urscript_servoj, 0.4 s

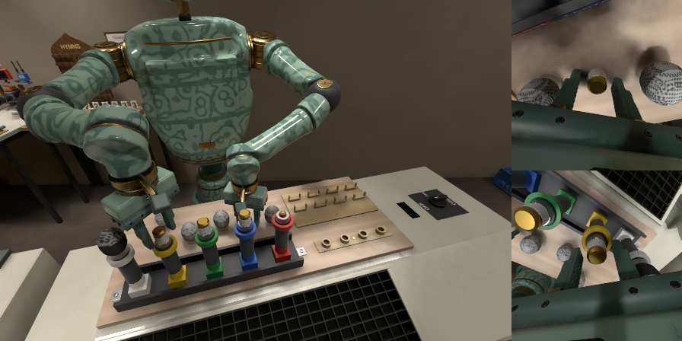R joints 86 17 -80 65 118 -114 40, 568 -111 171, 0 0 -100, 71 -71 0, 42. L joints 79 23 -103 92 100 -85 68, 439 84 15, 0 0 -100, -50 -86 0, 45. Torso joints 408. Base. Camera 902 18 523, -80 17 -58, 23 97 -4
servoj([1.5088, 0.2900, -1.4039, 1.1339, 2.0589, -1.9958, 0.7007]) # right
rq_move(157) # right
servoj([1.3835, 0.3950, -1.8031, 1.6020, 1.7400, -1.4922, 1.1848]) # left
rq_move(152) # left
set_torso([0.408])
set_base([0.000, 0.000, 0.0000])

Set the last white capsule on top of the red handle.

servoj([1.3828, 0.3947, -1.8032, 1.6023, 1.7390, -1.4918, 1.1858]) # left
rq_move(244) # left
set_base([0.000, 0.000, 0.0001])
